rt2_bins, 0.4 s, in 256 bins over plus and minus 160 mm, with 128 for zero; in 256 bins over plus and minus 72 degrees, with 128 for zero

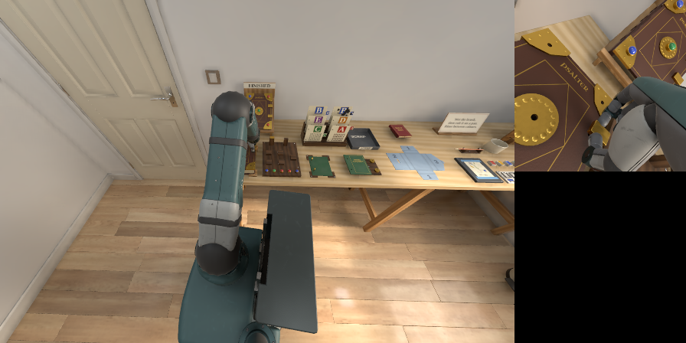R 73 -616 64, -9 1 -100, 13 -99 -2, 6, tips 18 32 107, 18 60 108, 6 45 63. Base. Head -82 52. Camera -50 98 774, 9 -61 -79, -99 -14 0

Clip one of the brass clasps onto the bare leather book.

0 128 128 123 128 128 128 255 128 128 128 128 128 128 128 128 128 128 128 128 128 128
